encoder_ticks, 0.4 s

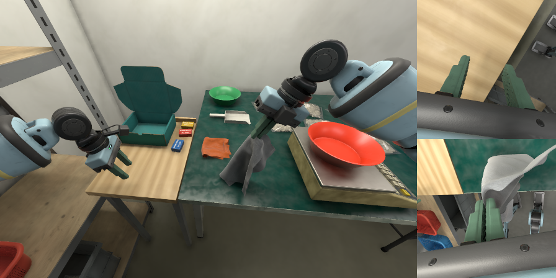R joints 113 32 -63 92 97 -93 60, 548 -99 242, 0 41 -91, 0 -91 -41, 2. L joints 98 65 -70 106 90 -80 -36, 503 315 95, 8 -26 -96, -96 -26 -1, 46. Torso joints 360. Base. Head 5 42. Camera 214 7 517, 74 6 -67, 9 -100 0
3329,2410,1336,3089,3146,991,2730,2,3165,2785,1255,3255,3070,1143,1639,46,360,0,0,2048,2104,2527

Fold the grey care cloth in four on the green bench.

3329,2410,1336,3089,3147,991,2729,0,3165,2785,1255,3255,3070,1143,1640,46,360,0,0,2048,2104,2527
